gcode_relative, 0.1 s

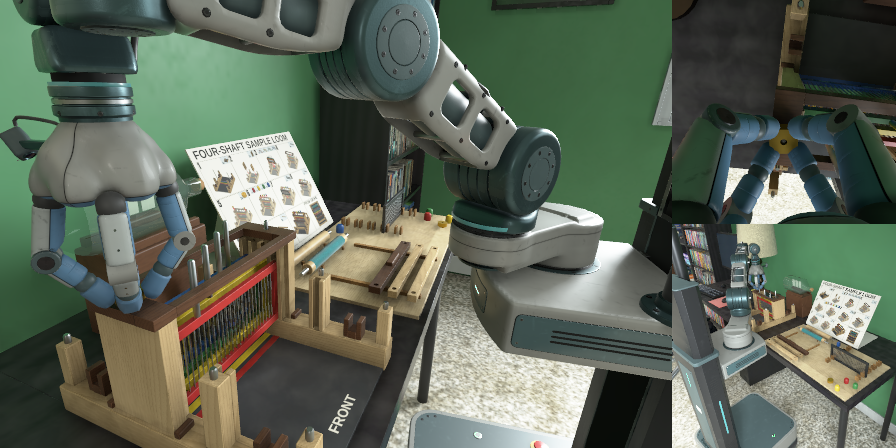R 543 404 201, -1 0 -100, -73 -69 0, 19, tips 0 -19 155, 19 0 156, 0 19 156, -19 0 157. Base. Camera 268 679 388, 23 -92 -33, -97 -25 2

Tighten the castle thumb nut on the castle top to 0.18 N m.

G91 G1 X0.0 Y0.0 Z0.0 A-0.1 B0.1 C-5.7 S4.4
M100 (thumb) 0.0 -15.0 10.0
M100 (index) 22.0 1.0 19.0
M100 (middle) 0.0 22.0 20.0
M100 (ring) -23.0 1.0 20.0
